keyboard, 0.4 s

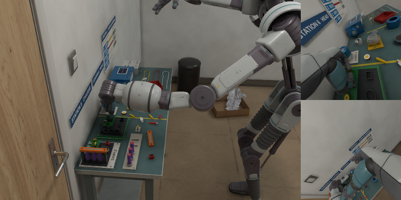R 70 435 1591, -53 51 -67, -62 30 72, 119, tips 21 -14 152, 30 130 154, 6 130 155. L -228 971 1420, -1 100 -1, 35 0 -94, 2, tips 24 -41 132, 27 -73 135, 8 -54 83. Base. Camera 1807, 0 52 85, 100 1 0

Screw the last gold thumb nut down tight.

L> r3 s1 q28 z3 thumb 0 3 0 index -1 -4 0
